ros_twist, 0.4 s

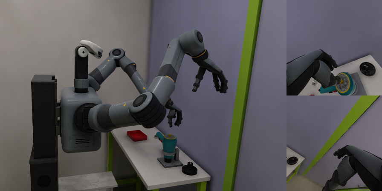R 539 -276 524, 0 0 -100, 100 0 0, 96, tips 17 -13 122, 29 106 123, 6 107 125, -18 107 121. L 570 70 250, 2 0 -100, -95 -31 -2, 29, tips 17 -24 124, 26 -69 125, 6 -69 125, -13 -40 67. Base. Camera -50 -1192 717, 31 92 -22, 95 -31 6

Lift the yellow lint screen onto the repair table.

right_twist: {linear: {x: 0.000, y: 0.000, z: 0.000}, angular: {x: 0.00, y: 0.00, z: 0.00}}
right_gripper: {position: 0.096}
right_thumb: {thumb_x: 0.000, thumb_y: 0.000, thumb_z: 0.000}
right_index: {index_x: 0.000, index_y: 0.000, index_z: 0.000}
right_middle: {middle_x: 0.000, middle_y: 0.000, middle_z: 0.000}
right_ring: {ring_x: 0.000, ring_y: 0.000, ring_z: 0.000}
left_twist: {linear: {x: -0.020, y: 0.030, z: -0.042}, angular: {x: 0.00, y: 0.00, z: -0.03}}
left_gripper: {position: 0.029}
left_thumb: {thumb_x: 0.000, thumb_y: 0.000, thumb_z: 0.000}
left_index: {index_x: 0.000, index_y: 0.000, index_z: 0.000}
left_middle: {middle_x: 0.000, middle_y: 0.000, middle_z: 0.000}
left_ring: {ring_x: 0.000, ring_y: 0.000, ring_z: 0.000}
cmd_vel: {linear: {x: 0.000, y: 0.000}, angular: {z: 0.000}}
